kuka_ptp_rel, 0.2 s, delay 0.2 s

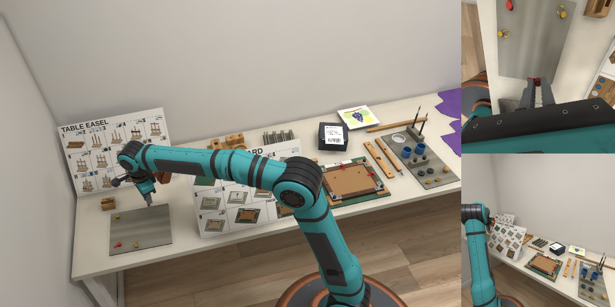R joints -57 17 85 0 78 124, 476 644 905, -1 1 -100, 92 39 0, 13. Base. Camera -475 451 2008, 70 -10 -70, -20 -98 -6

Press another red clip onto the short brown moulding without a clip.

PTP_REL {A1 3.53, A2 -1.06, A3 -1.49, A4 0.05, A5 2.72, A6 -8.23}
GRIP(0.2)
